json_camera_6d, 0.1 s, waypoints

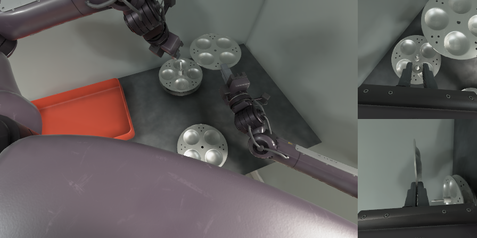R 157 -178 562, -24 -87 43, 0 44 90, 2. L -18 -230 562, 31 2 95, 79 55 -27, 21. Base. Camera 1367, 0 -44 -90
{"right": {"position": [0.157, -0.178, 0.562], "rotation": [0.971, -0.213, 0.105, -0.001, 0.439, 0.898], "gripper": 0.002}, "left": {"position": [-0.018, -0.230, 0.562], "rotation": [0.532, -0.833, -0.153, 0.787, 0.553, -0.273], "gripper": 0.021}, "base": [0.000, 0.000, 0.000]}

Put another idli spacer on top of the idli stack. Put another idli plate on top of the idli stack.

{"right": {"position": [0.158, -0.171, 0.575], "rotation": [0.971, -0.214, 0.105, 0.000, 0.440, 0.898], "gripper": 0.000}, "left": {"position": [-0.017, -0.229, 0.561], "rotation": [0.497, -0.855, -0.146, 0.817, 0.518, -0.253], "gripper": 0.000}, "base": [0.000, 0.000, 0.000]}
